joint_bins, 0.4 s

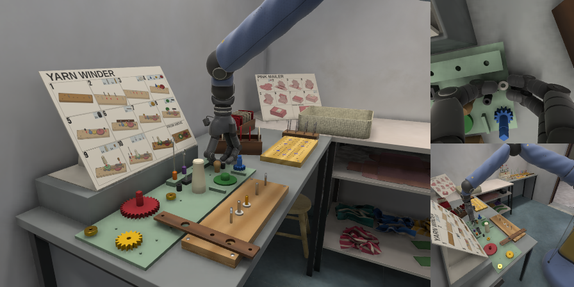R joints -43 125 -4 75 -42 36 -145, 669 -890 10, 0 0 -100, -35 -94 0, 15, tips 0 -19 158, 15 18 160, -15 18 160. Torso joints 567. Base. Camera 320 -13 373, 38 -88 -29, -92 -39 0

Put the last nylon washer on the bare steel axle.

128 128 128 128 128 128 128 5 128 133 127 128 122 128 128 124 128 128 128 128 128
